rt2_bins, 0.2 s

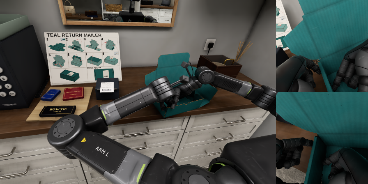R 458 86 45, -52 67 -53, 81 21 -54, 64, tips 16 -9 124, 15 96 126, 7 44 75, -10 41 66, -22 39 59. L 478 121 57, 15 -32 -94, -98 -17 -10, 51, tips 14 -2 125, 15 -92 126, 6 -43 74, -10 -40 66, -21 -39 59. Base. Camera -15 356 485, 79 -21 -58, -22 -97 6

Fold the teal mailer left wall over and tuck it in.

0 131 130 131 128 128 113 89 128 129 128 128 129 127 128 128 128 128 128 128 128 128 128 132 130 128 128 128 111 148 124 120 128 125 135 127 128 128 125 128 128 126 128 128 126 128 128 128
